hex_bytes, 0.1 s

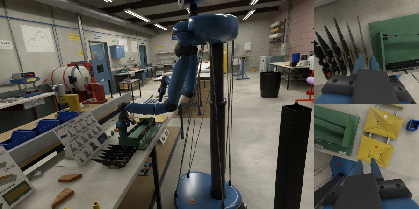R -10 431 1832, -33 94 -6, -17 0 99, 26. L -293 534 1238, -16 99 7, 59 3 81, 22. Base. Camera 1434, -2 25 97, 100 9 0

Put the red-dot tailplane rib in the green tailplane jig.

800800800800800800B957B67458117F8821720C4A800800800
